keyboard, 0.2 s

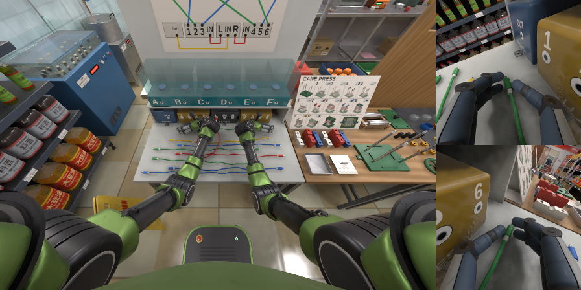R 314 664 599, 91 35 21, 34 -36 -87, 11, tips 0 -13 143, 12 14 145, -12 15 145. L -224 667 588, -91 40 8, 24 36 90, 14, tips 0 15 145, 12 -16 147, -12 -16 147. Base. Head 0 55. Camera 1503, 0 82 57, 100 0 0

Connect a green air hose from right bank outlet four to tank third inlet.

R> x11 thumb 0 -10 6 index 0 7 4 middle 0 7 4 L> z8 thumb 0 1 1
